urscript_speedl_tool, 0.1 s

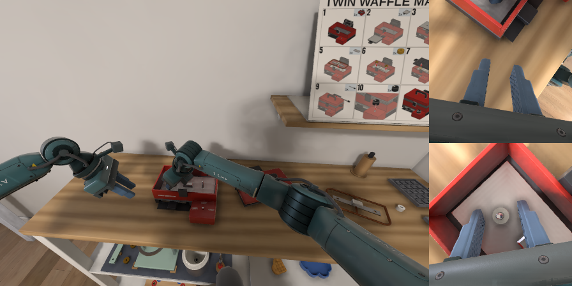R -152 471 407, -39 88 28, 58 0 82, 41. L -266 416 328, 44 88 16, 33 0 -94, 26. Base. Head 4 36. Camera 521, 0 58 81, 100 0 0

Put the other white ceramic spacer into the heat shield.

speedl(in_tool([0.038, 0.004, -0.116, 0.00, 0.00, 0.00]), a=5) # right
rq_move(159) # right
speedl(in_tool([0.000, 0.000, 0.000, 0.00, 0.00, 0.00]), a=5) # left
rq_move(193) # left
set_base([0.000, 0.000, 0.00])
set_head([0.00, 0.00])
